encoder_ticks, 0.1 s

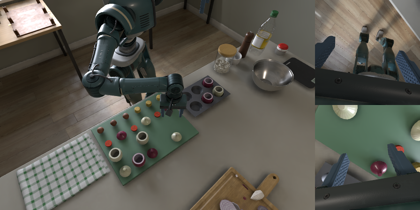R joints 60 74 -60 102 -97 92 -86, 420 -411 1001, 0 0 -100, -93 -36 0, 70. L joints 126 43 -96 108 120 -99 66, 380 163 1230, 0 0 -100, 0 -100 0, 110. Torso joints 468. Base. Camera 556 -894 1748, -23 54 -81, 92 39 0
2729,2894,1361,3208,942,3096,1070,70,3477,2538,954,3281,3419,921,2803,110,468,0,0,2048

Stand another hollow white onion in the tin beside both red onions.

2696,2988,1366,3210,980,3051,969,70,3478,2538,954,3282,3419,921,2804,110,468,0,0,2048
